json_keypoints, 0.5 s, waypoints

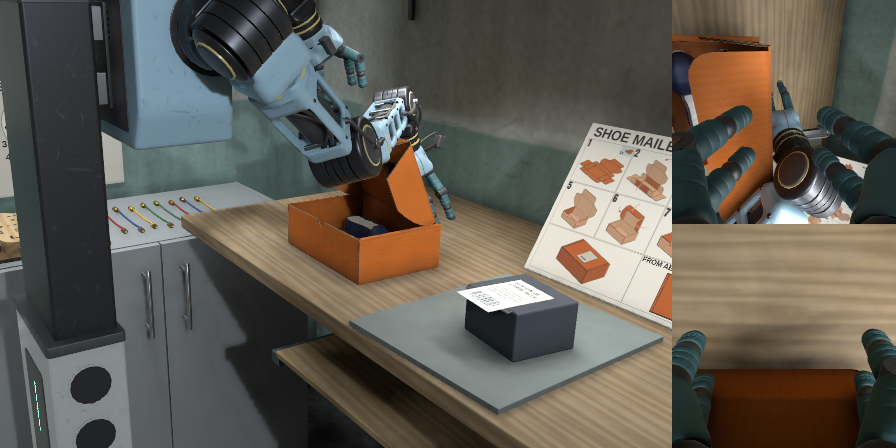R 582 20 957, 34 -1 -94, -2 -100 0, 112, tips 18 -66 131, 19 66 131, -19 67 131, -19 -66 131. L 456 113 1185, 57 -1 -82, 82 -2 57, 47, tips 19 32 131, 19 -31 131, -19 -31 131, -19 31 131. Base. Camera -339 -1060 1376, 53 79 -31, 83 -55 1
{"right": {"points": [541.2, 20.4, 1069.5, 583.0, 85.5, 956.5, 580.4, -46.1, 956.5], "thumb": [18.5, -65.8, 131.2], "index": [18.6, 65.8, 131.3], "middle": [-18.6, 66.5, 131.2], "ring": [-18.6, -66.1, 130.8]}, "left": {"points": [387.9, 114.3, 1283.2, 483.8, 112.0, 1203.8, 428.9, 113.2, 1165.6], "thumb": [18.6, 31.8, 131.0], "index": [18.6, -31.3, 131.3], "middle": [-18.6, -31.4, 131.1], "ring": [-18.6, 31.2, 131.0]}, "base": [0.0, 0.0, 0.000]}

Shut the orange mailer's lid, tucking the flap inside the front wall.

{"right": {"points": [541.3, 20.6, 1069.4, 583.0, 85.8, 956.5, 580.6, -45.9, 956.3], "thumb": [18.5, -65.8, 131.3], "index": [18.6, 64.8, 131.1], "middle": [-18.6, 67.1, 131.1], "ring": [-18.6, -66.8, 130.5]}, "left": {"points": [446.9, 120.7, 1248.1, 545.0, 118.3, 1170.2, 486.1, 119.6, 1129.1], "thumb": [18.6, 34.2, 131.0], "index": [18.6, -34.0, 131.3], "middle": [-18.6, -34.4, 131.1], "ring": [-18.6, 34.3, 131.0]}, "base": [-0.1, 0.0, 0.000]}
